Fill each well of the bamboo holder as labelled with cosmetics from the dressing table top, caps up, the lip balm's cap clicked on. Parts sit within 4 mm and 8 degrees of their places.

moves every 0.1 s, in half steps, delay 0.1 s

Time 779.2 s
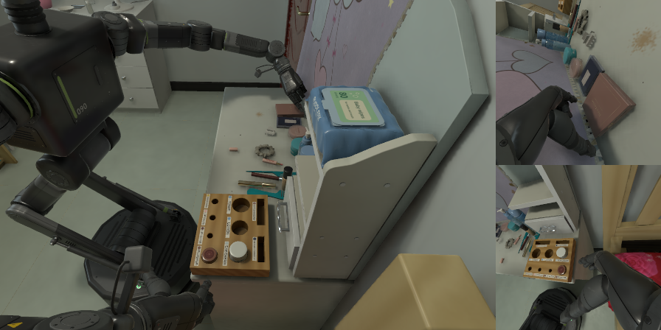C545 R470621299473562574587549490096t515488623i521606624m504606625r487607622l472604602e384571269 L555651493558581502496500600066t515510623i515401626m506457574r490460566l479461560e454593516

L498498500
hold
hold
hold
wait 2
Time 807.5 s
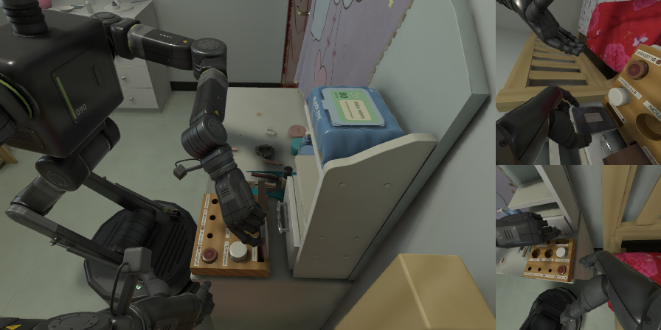C545 R470622299473562574587549490096t515488623i521606624m504606625r487607622l472604602e384571269 L508627329564577500502499600040t515491624i516418625m507455563r490457556l478458551e475580432

L500498502498500504500
L500498502499500508500
L502498502499500512500
L500496502499502514500
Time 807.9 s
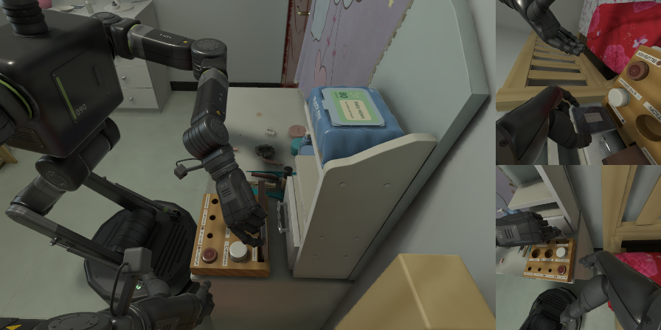C545 R470622299473562574587549490096t515488623i521606624m504606625r487607622l472604602e384571269 L508627329561579499502500600040t515491624i516418625m507455563r490457556l478458551e475580432

L502496502497500514500
L500498502499500512500
L500498502
hold
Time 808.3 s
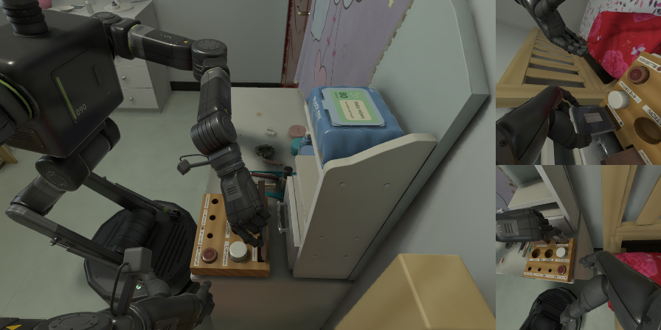C545 R470622299473562574587549490096t515488623i521606624m504606625r487607622l472604602e384571269 L508627329554584498502501600040t515491624i516418625m507455563r490457556l478458551e475581432

hold
hold
hold
hold
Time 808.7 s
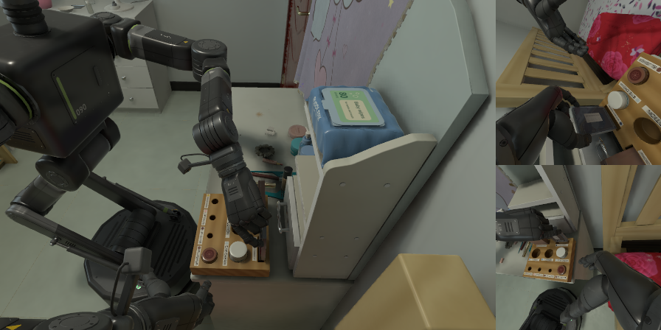C545 R470622299473562574587549490096t515488623i521606624m504606625r487607622l472604602e384571269 L508627329553585498502501600040t515491624i516418625m507455563r490457556l478458551e475581431

L498498504
hold
L498498506
hold
hold
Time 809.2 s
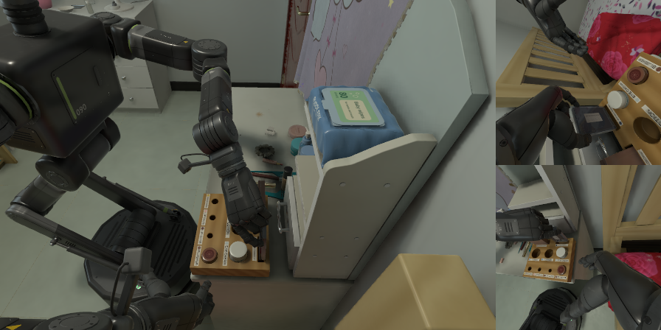C545 R470622299473562574587549490096t515488623i521606624m504606625r487607622l472604602e384571269 L508627329553585498502501600040t515491624i516418625m507455563r490457556l478458551e475581432

hold
hold
L498502500500500502500
L498504500
L496508500
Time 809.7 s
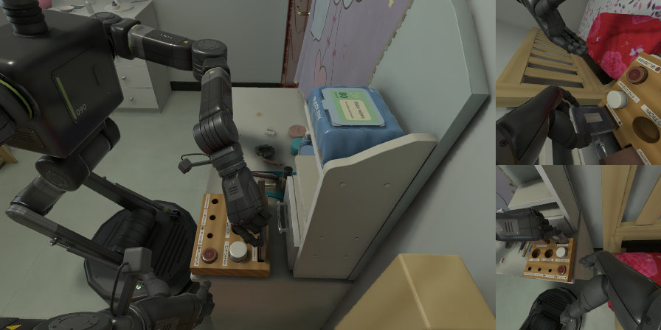C545 R470622299473562574587549490096t515488623i521606624m504606625r487607622l472604602e384571269 L508628329552585499502500600040t515491624i516418625m507455563r490457556l478458551e475581432

L496508502
L498508502
L498508502498500500500
L498508502
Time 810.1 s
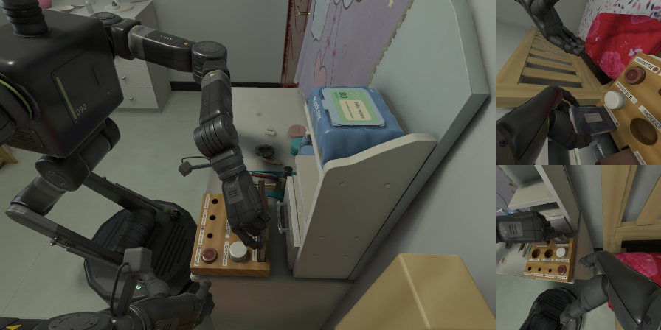C545 R470622299473562574587549490096t515488623i521606624m504606625r487607622l472604602e384571269 L508630329552585498502501600040t515491624i516418625m507455563r490457556l478458551e475582431

L498510504
L500508502
L498508502
L498506502
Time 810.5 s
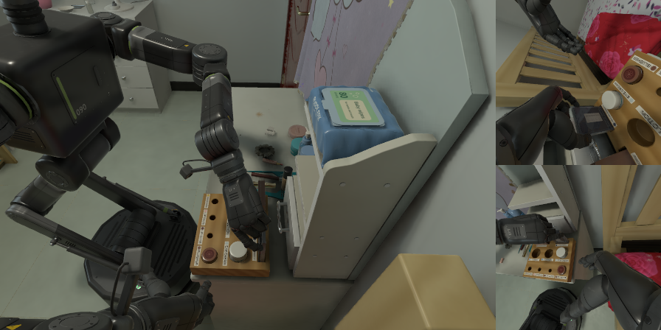C545 R470622299473562574587549490096t515488623i521606624m504606625r487607622l472604602e384571269 L508633329552585498502501600040t515491624i516418625m507455563r490457556l478458551e475584432

L498508502
L500508504
L498508502
L498508502
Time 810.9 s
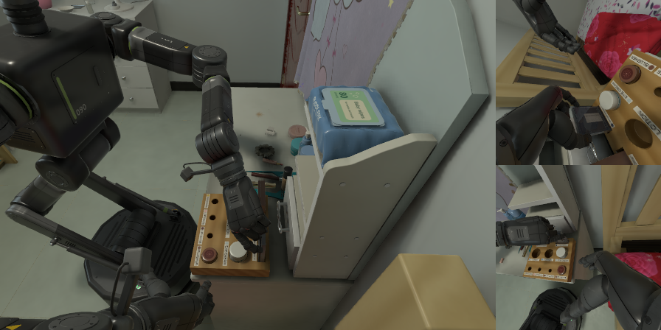C545 R470622299473562574587549490096t515488623i521606624m504606625r487607622l472604602e384571269 L508635329552585498502501600040t515491624i516418625m507455563r490457556l478458551e475585431

L498510502
L498508502
L498506502
L498502502
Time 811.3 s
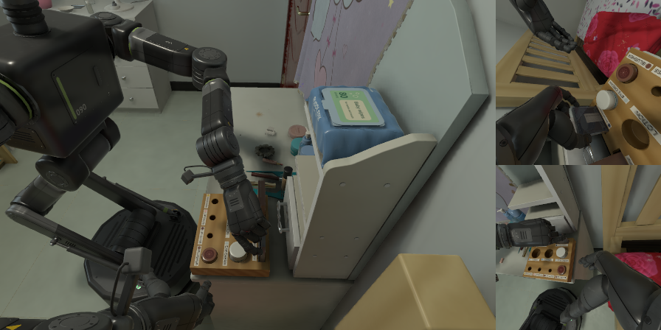C545 R470622299473562574587549490096t515488623i521606624m504606625r487607622l472604602e384571269 L508637329552585498502501600040t515491624i516418625m507455563r490457556l478458551e474586431

hold
L498498502
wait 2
Lt501492500i500507500
Lt499500500i500501500
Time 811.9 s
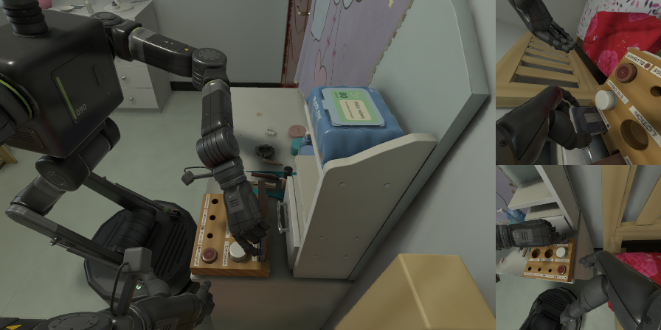C545 R470622299473562574587549490096t515488623i521606624m504606625r487607622l472604602e384571269 L508637329552585498502501600040t515491624i516418625m507455563r490457556l478458551e474587431

Lt500501500i500499500
Lt500502500i500499500
Lt500502500i500498500
Lt500502500i500497500
Lt500507500i500491500m500501504r500502503l500501501
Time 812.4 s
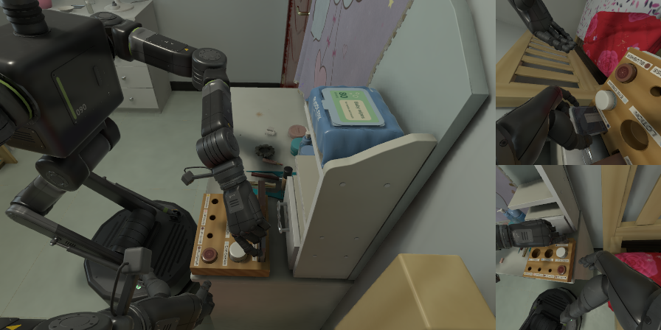C545 R470622299473562574587549490096t515488623i521606624m504606625r487607622l472604602e384571269 L508637329552585498502501600044t515494625i515415625m507455563r490457556l478458551e474587431

Lt500505500m500502507r500501503l501502505
Lm500502507r500502507l500501503
Lm500500506l500501502
Lm500499504r500500503l501502503
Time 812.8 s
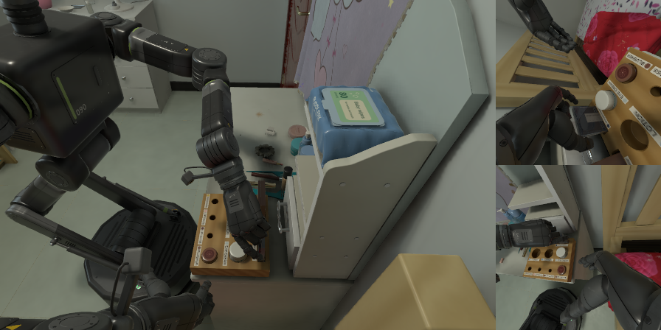C545 R470622299473562574587549490096t515488623i521606624m504606625r487607622l472604602e384571269 L508637329552585498502501600052t515499625i515407625m507457569r490459560l479460555e474587431

L498496502m500499503r500500502
L498486502r500500502
L498474504l500500501
L501456510500500496500r500500501l500499501e506470506
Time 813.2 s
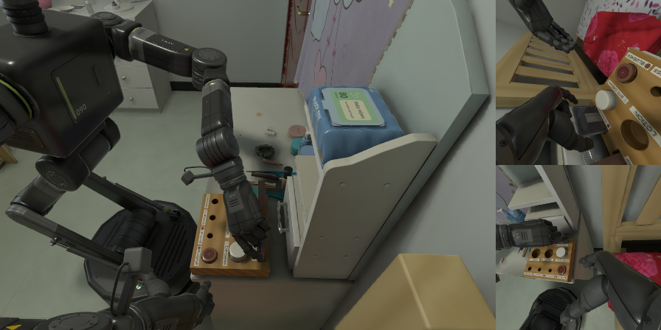C545 R470622299473562574587549490096t515488623i521606624m504606625r487607622l472604602e384571269 L508637329552585498502501600053t515499625i515407625m507456574r490459565l479462558e474586431

L501440522499500490500r500500501
L505432542501500486500t500495500i500505500l500499501
L509440570501500484500t500491500
L516452591501500482500t500496500i500505500
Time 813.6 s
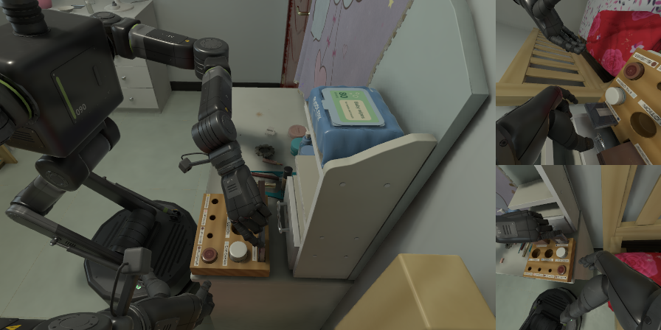C545 R470622299473562574587549490096t515488623i521606624m504606625r487607622l472604602e384571269 L509627333557582498502501600052t515499625i515408625m507456574r490459566l479461559e477580436

L519468603499500482500t500496500i500505500
L521480607499500484500t500499500i500502500e513490599
L521490607501500484500t500494500i500506500m500500499r500500499l501500499e507494598
L523496607501500484500t500498500i500502500m500500501r500501500l501500500e499498598
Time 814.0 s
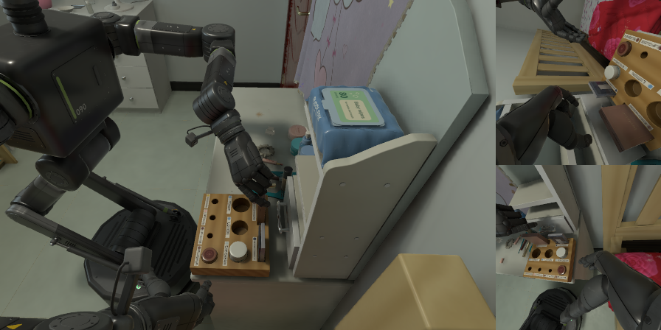C545 R470622299473562574587549490096t515488623i521606624m504606625r487607622l472604602e384571269 L513619354568574497503501600042t515492625i515414625m507456574r490459566l478461559e481577460

L525500607501500484500t500496500i500506500m499500500e492504597
L529502606501500484500t500501500i500499500m500500501r500500501l500500501e485506599
L531508606501500484500i500499500e480508594
L535506604499500484500
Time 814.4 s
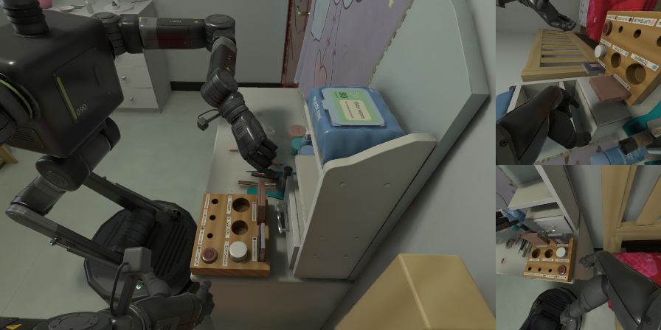C545 R470622299473562574587549490096t515488623i521606624m504606625r487607622l472604602e384571269 L518619373575567498503500600036t515489625i515419625m506456574r490460566l479461559e479577476

L539510602499500486500
L545508599501498486500
L549512599501498486500
L552516587499500486500
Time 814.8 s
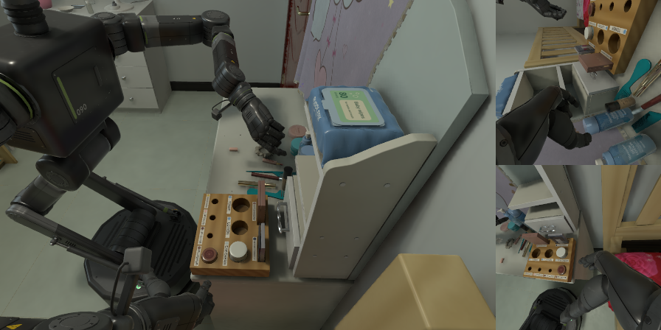C545 R470622299473562574587549490096t515488623i521606624m504606625r487607622l472604602e384571269 L526620393581558498503500600039t515490625i515417625m507456574r490460567l479461560e473580494

L555522576499500488500
L550524555499500490500
L536526530500500494500
L519520511
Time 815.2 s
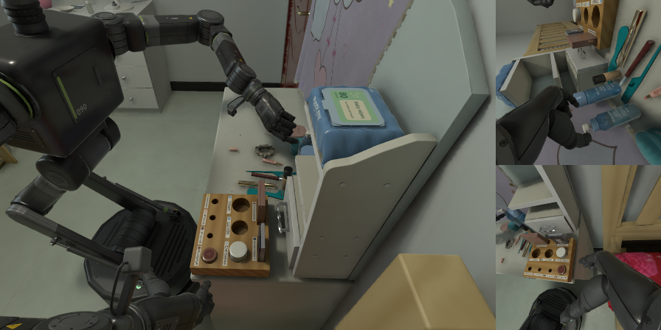C545 R470622299473562574587549490096t515488623i521606624m504606625r487607622l472604602e384571269 L537624408586551498502500600039t515490625i515417625m507456574r490460567l479461560e467583504

L508510503
L500500502
hold
hold
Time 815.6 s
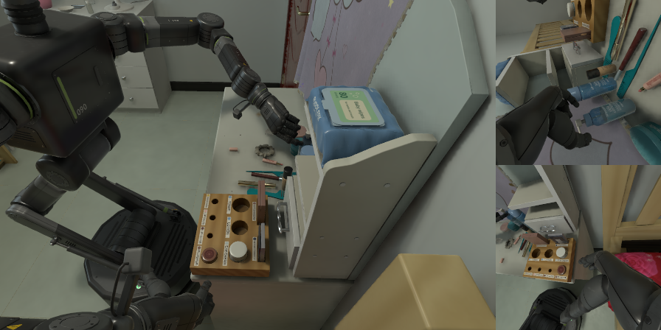C545 R470622299473562574587549490096t515488623i521606624m504606625r487607622l472604602e384571269 L540627409586550498503500600039t515490625i515417625m507456574r490460567l479461560e467584503

hold
L504510502
L510520501500500498500
L514526501
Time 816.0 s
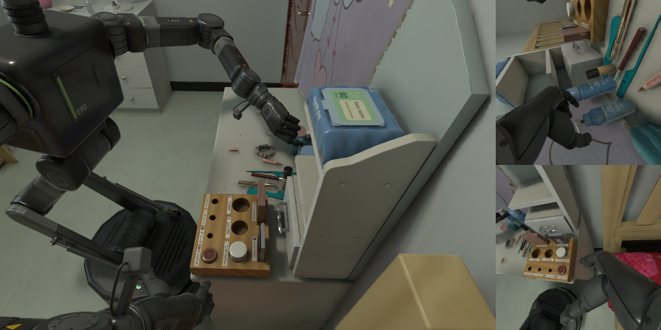C545 R470622299473562574587549490096t515488623i521606624m504606625r487607622l472604602e384571269 L540629409586551498503500600039t515490625i515417625m507456574r490460567l479461560e467585503

L514524501
L510520501
L510518501
L510516501
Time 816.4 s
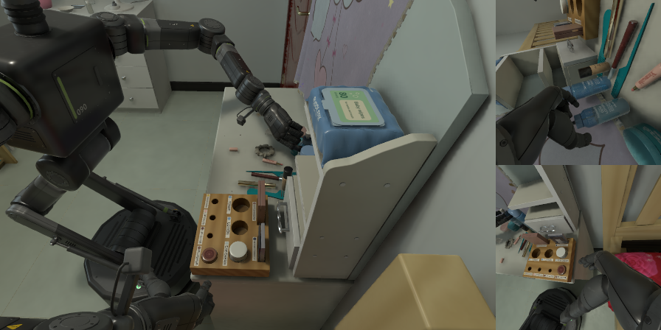C545 R470622299473562574587549490096t515488623i521606624m504606625r487607622l472604602e384571269 L543634409587550498503500600039t515490625i515417625m507456574r490460567l479461560e467589501

L510516501t500498500i500503500
L508514501t500496500i500505500
L506512502
L504508500500500500500t500496500i500505500
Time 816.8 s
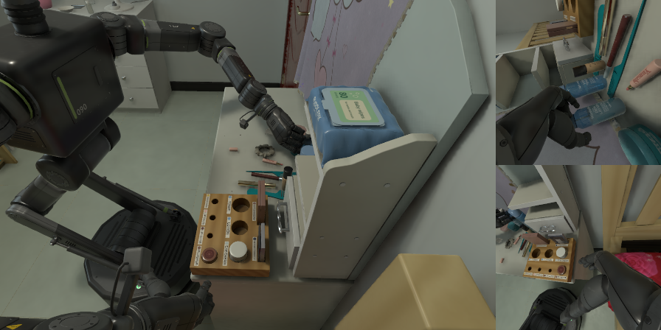C545 R470622299473562574587549490096t515488623i521606624m504606625r487607622l472604602e384571269 L545637409587550498503500600035t515488625i515420625m507456574r490460567l479461560e468591500

Lt500497500i500505500
Lt500497500i500505500
Lt500496500i500505500
Lt500496500i500505500
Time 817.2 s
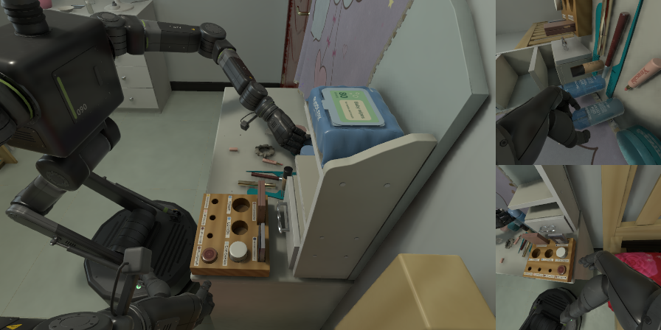C545 R470622299473562574587549490096t515488623i521606624m504606625r487607622l472604602e384571269 L546638409587550498503500600027t515484625i515426625m507456574r490460567l479461560e468591499

Lt500495500i500505500
Lt500495500i499500500
Lt500495499i500505499r500500499
Lt501488498i502514497m500500497r500500497l500500498
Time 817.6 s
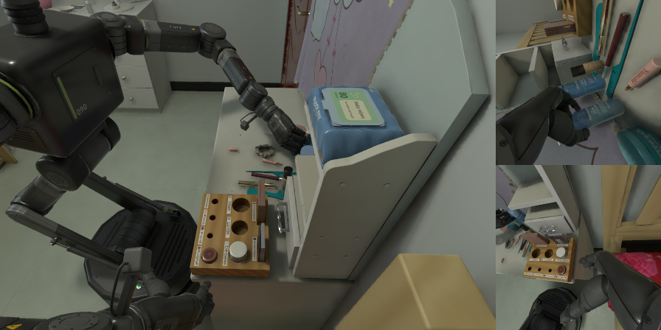C545 R470622299473562574587549490096t515488623i521606624m504606625r487607622l472604602e384571269 L546638409587550498503500600024t515481625i515427626m507456574r490460567l479461560e468591499

Lt502481495i503522494l501500497
Lt502479495i503522494m500500497r500500497
L494490502t502478494i503523493m500500497r500500497l501499497
L490474501t501478495m500500497r500500497
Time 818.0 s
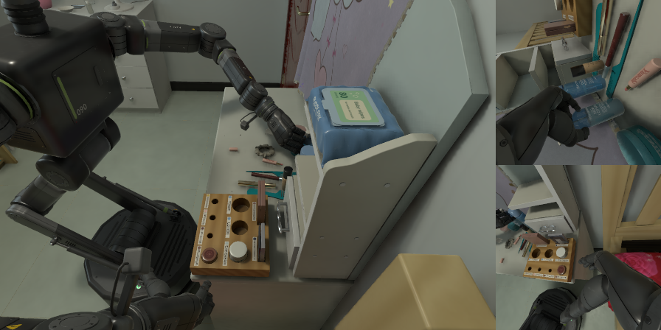C545 R470622299473562574587549490096t515488623i521606624m504606625r487607622l472604602e384571269 L546638409587550498503500600022t515479624i515429625m507456571r490460563l479461557e468591499

L472456498m500500497r500500497l500500498e501470512
L447448493m500500497r500500497l500500498
L425450487
L414454480m500500497r500499497l500499498
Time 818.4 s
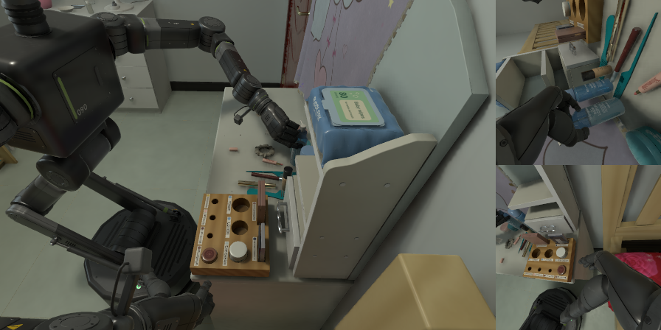C545 R470622299473562574587549490096t515488623i521606624m504606625r487607622l472604602e384571269 L539630408587550498503500600022t515480624i516430625m507456567r490460560l479460554e468587502

L410460472
L411466464m500500497l500499498
L413470454
L418478445m500499498r500499499l500499499e521504458
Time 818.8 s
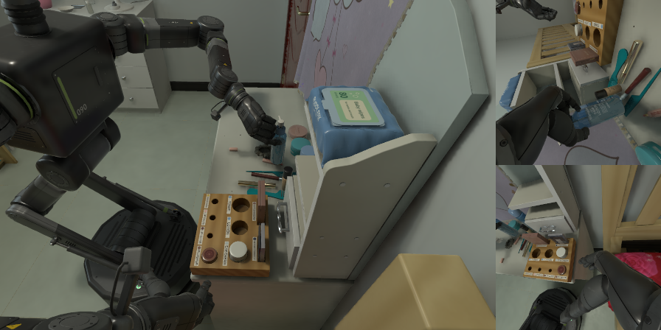C545 R470622299473562574587549490096t515488623i521606624m504606625r487607622l472604602e384571269 L519622400587550498503500600022t515480624i516430625m507456564r490459557l478459551e468587502

L424484437
L429488429
L437494422r499499499
L444496416
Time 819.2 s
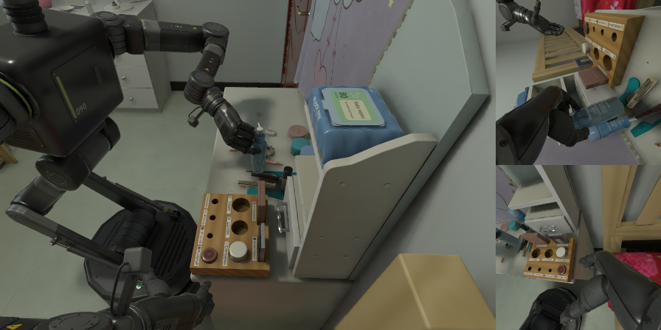C545 R470622299473562574587549490096t515488623i521606624m504606625r487607622l472604602e384571269 L507620388587550498503500600022t515480624i516430625m507455563r490458557l478458551e472589493

L454500411e527516396
L462502408e521510392
L470504406
L476504405
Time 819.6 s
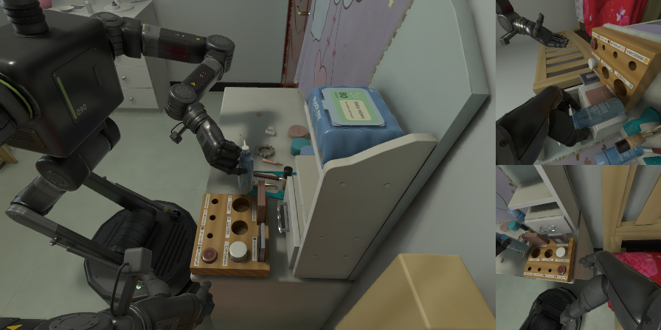C545 R470622299473562574587549490096t515488623i521606624m504606625r487607622l472604602e384571269 L498621369587550498502500600022t515480624i516430625m507455563r489458556l478458551e477593473

L484506407
L490506406
L493510420e491504418
L496514446
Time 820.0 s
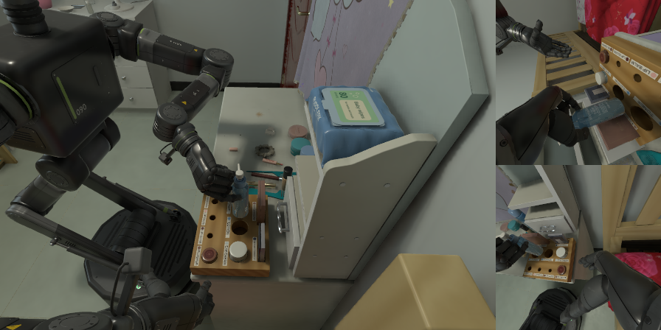C545 R470622299473562574587549490096t515488623i521606624m504606625r487607622l472604602e384571269 L495623348587550498502500600022t515480624i516430625m507455563r489458556l478458551e477596448

L498512474
L500506494
hold
hold
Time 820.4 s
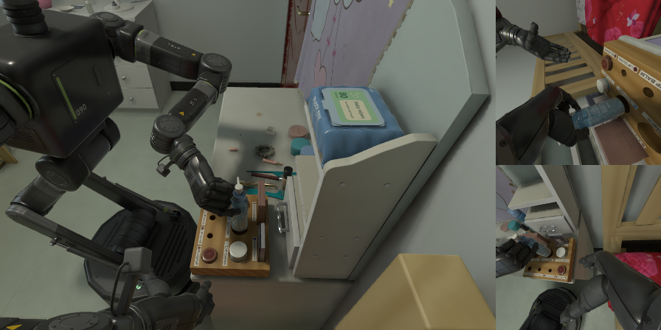C545 R470622299473562574587549490096t515488623i521606624m504606625r487607622l472604602e384571269 L496625344587550498502500600022t515480624i516430625m507455563r489458556l478458551e476596445

hold
hold
L498500500
L498504498502500500500
L496506498
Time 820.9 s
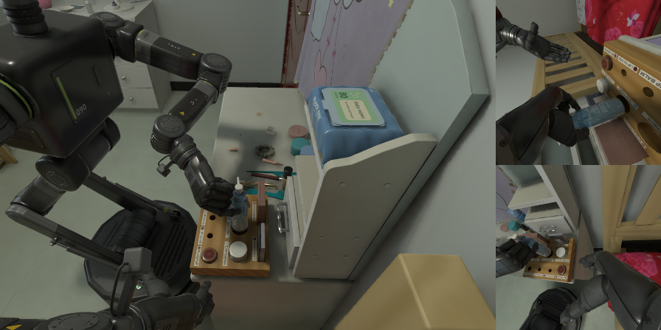C545 R470622299473562574587549490096t515488623i521606624m504606625r487607622l472604602e384571269 L496625344587550498502500600022t515480624i516430625m507455563r489458556l478458551e476596445

L496508500
L498508502
L498510502
L498508502
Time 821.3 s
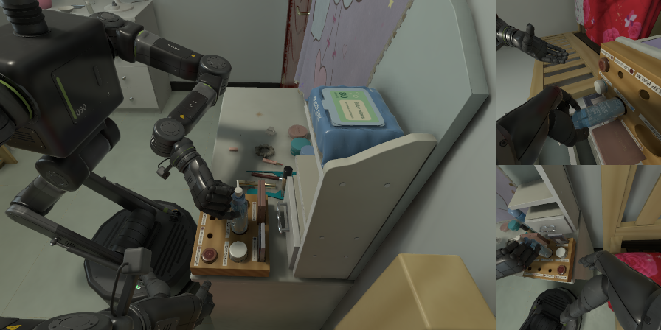C545 R470622299473562574587549490096t515488623i521606624m504606625r487607622l472604602e384571269 L495628344587550498503499600022t515480624i516430625m507455563r489458556l478458551e475597444

L498510502
L498508502
L498510502
L498508502
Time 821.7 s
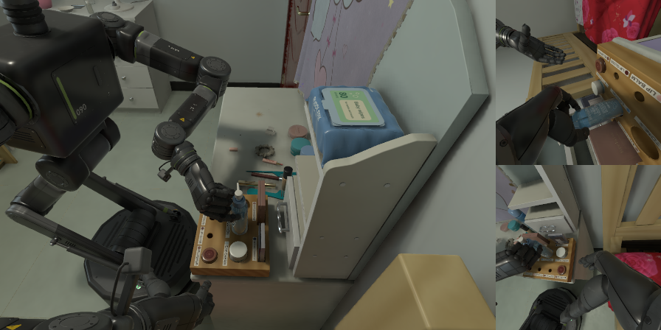C545 R470622299473562574587549490096t515488623i521606624m504606625r487607622l472604602e384571269 L495630344587550498502499600022t515480624i516430625m507455563r489458556l478458551e475599444

L498510502
L498508502
L498510502
L498508502
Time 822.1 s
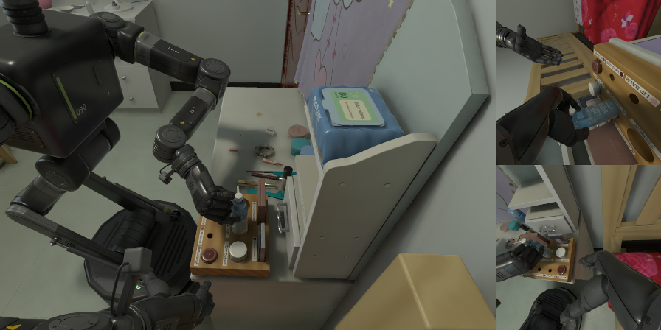C545 R470622299473562574587549490096t515488623i521606624m504606625r487607622l472604602e384571269 L495632344587550498502499600022t515480624i516430625m507455563r489458556l478458551e474600444

L498510502
L500508502
L500510502
L498506502
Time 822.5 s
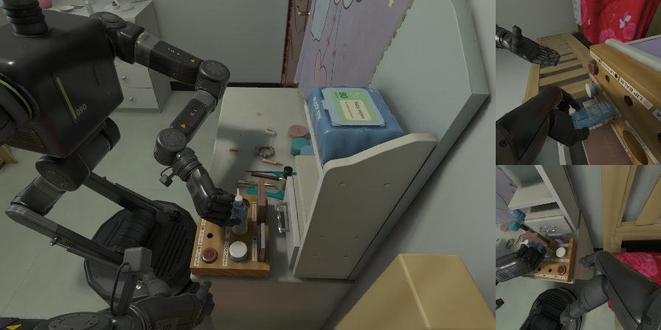C545 R470622299473562574587549490096t515488623i521606624m504606625r487607622l472604602e384571269 L495635344587550498502499600022t515480624i516430625m507455563r489458556l478458551e474602444

hold
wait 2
Lt501483497i502517496
Lt500494499i500506499
Lt500501500i500499500
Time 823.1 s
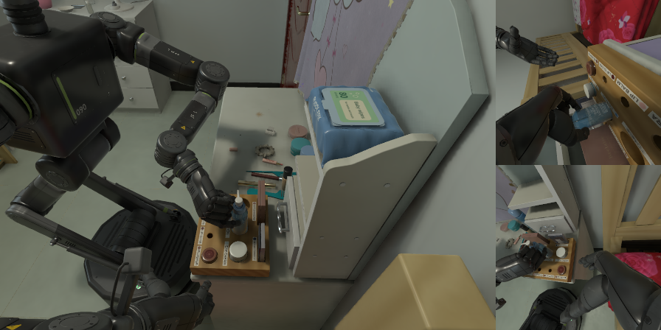C545 R470622299473562574587549490096t515488623i521606624m504606625r487607622l472604602e384571269 L495636344587550498502499600022t515480624i516430625m507455563r489458556l478458551e473603445

Lt500501500i500499500
Lt500502500i500498500
Lt500502500i500498500
Lt500505500i500494500m500500502r500501501l500501501
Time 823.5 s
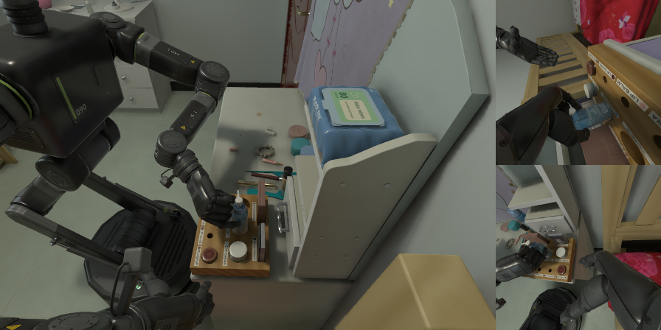C545 R470622299473562574587549490096t515488623i521606624m504606625r487607622l472604602e384571269 L495636344587550498503499600027t516483625i516427626m507455563r489458556l478458551e473602445

Lt500507500i500491500m500501506r501503503l500500503
Lt500505500m500502507r500501506l500501504
Lm500501507r500501505l501503504
Lm500500506l501502505
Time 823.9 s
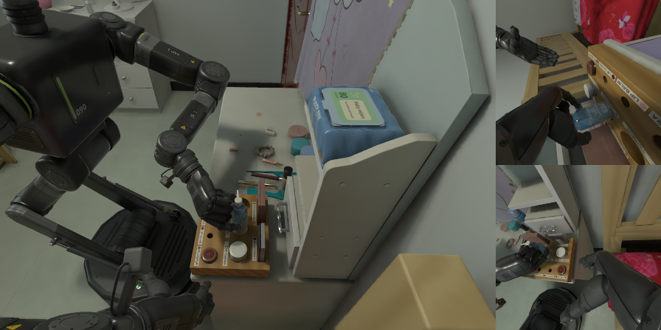C545 R470622299473562574587549490096t515488623i521606624m504606625r487607622l472604602e384571269 L495636344587550498502499600036t515488625i516418626m507457570r490460561l478460555e474602444

Lr500500502
Lr500500502
Lr500500502l500500502
L496494502i499500500r500500502
L490482503r500500502
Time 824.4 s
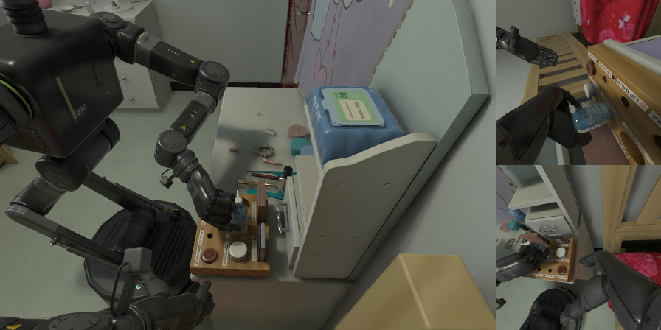C545 R470622299473562574587549490096t515488623i521606624m504606625r487607622l472604602e384571269 L495636344587550498502499600037t515489625i516418626m507456574r490460564l478461559e474602444

L482466507498498504500
L473450522495490512500e508478501
L469436540491484521500
L468426562490478529500
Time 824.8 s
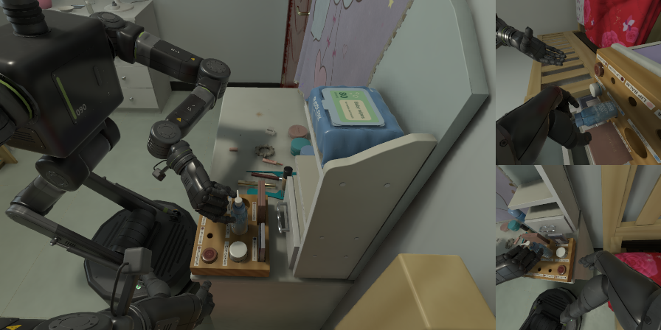C545 R470622299473562574587549490096t515488623i521606624m504606625r487607622l472604602e384571269 L491629346584554501499501600037t516489625i515418626m507456574r490460566l478461560e474600445

L475424580488476535500t499503500i500497500
L488428593486474537500
L503436598484472537500i500497500
L525448601487470539500e507488574
